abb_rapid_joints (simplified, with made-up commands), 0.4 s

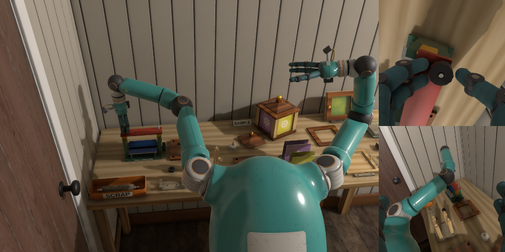R joints 118 66 12 113 118 -85 125, 311 -123 1294, 22 96 -19, 96 -25 -16, 126, tips 0 -75 146, 12 74 147, -12 74 147. L joints 137 35 92 70 -103 -103 122, 495 565 943, 1 0 -100, 94 35 1, 32, tips 0 25 145, 12 -24 146, -12 -24 147. Torso joints 299. Base. Camera -822 247 1878, 81 1 -58, -1 -100 -3
T_ROB_R: MoveAbsJ [117.7,66.3,11.8,113.3,117.8,-84.8,125.1], v10, fine, tool0;
T_ROB_R: g_MoveTo 126.1;
T_ROB_R: Set_thumb [0.0,-74.9,145.6];
T_ROB_R: Set_index [11.5,73.6,146.7];
T_ROB_R: Set_middle [-11.5,73.6,146.7];
T_ROB_L: MoveAbsJ [137.5,34.8,92.0,70.5,-103.1,-102.8,122.3], v10, fine, tool0;
T_ROB_L: g_MoveTo 32.2;
T_ROB_L: Set_thumb [0.0,25.3,145.0];
T_ROB_L: Set_index [11.5,-24.0,146.3];
T_ROB_L: Set_middle [-11.5,-24.1,146.6];
Set_torso [298.8];
Set_base [0.0,0.0,0.0];

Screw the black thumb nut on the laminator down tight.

T_ROB_L: MoveAbsJ [137.1,34.8,91.7,70.6,-102.7,-102.9,140.0], v10, fine, tool0;
T_ROB_L: g_MoveTo 32.3;
T_ROB_L: Set_thumb [0.0,25.4,145.0];
T_ROB_L: Set_index [11.5,-24.2,146.3];
T_ROB_L: Set_middle [-11.5,-24.2,146.5];
